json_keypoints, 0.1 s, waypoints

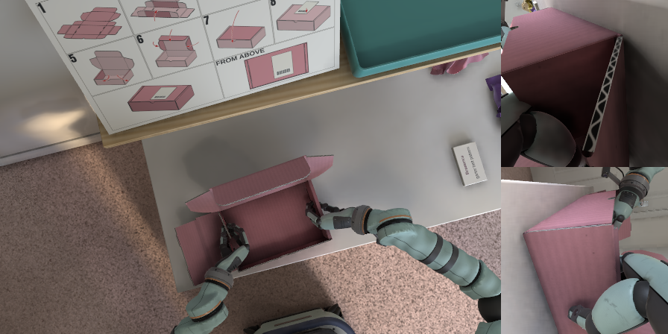R 621 -111 34, 57 18 -80, -10 98 15, 3, tips 14 36 102, 24 50 104, 3 52 105. L 619 111 36, 85 9 -52, -10 99 0, 0, tips 8 -31 104, 17 -41 105, 4 -42 105. Base. Camera 647 50 1184, 9 -2 -100, -25 -97 0
{"right": {"points": [551.9, -132.0, 129.8, 621.8, -121.8, 32.2, 619.7, -99.5, 35.6], "thumb": [13.7, 35.7, 101.6], "index": [23.7, 50.1, 103.8], "middle": [2.6, 51.9, 104.7]}, "left": {"points": [517.5, 100.9, 98.1, 618.4, 121.4, 35.7, 620.5, 101.5, 35.7], "thumb": [7.8, -30.5, 104.5], "index": [16.7, -41.3, 105.2], "middle": [3.6, -41.5, 104.8]}, "base": [0.0, 0.0, 0.000]}

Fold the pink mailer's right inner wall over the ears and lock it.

{"right": {"points": [554.8, -143.1, 131.6, 623.8, -125.4, 34.6, 622.1, -106.0, 39.0], "thumb": [17.9, 64.1, 84.4], "index": [16.7, 32.0, 94.8], "middle": [4.6, 34.9, 95.7]}, "left": {"points": [519.1, 101.2, 87.7, 620.0, 122.0, 25.3, 622.1, 102.1, 25.3], "thumb": [14.2, -44.7, 100.2], "index": [16.7, -33.1, 101.8], "middle": [4.0, -36.6, 102.4]}}
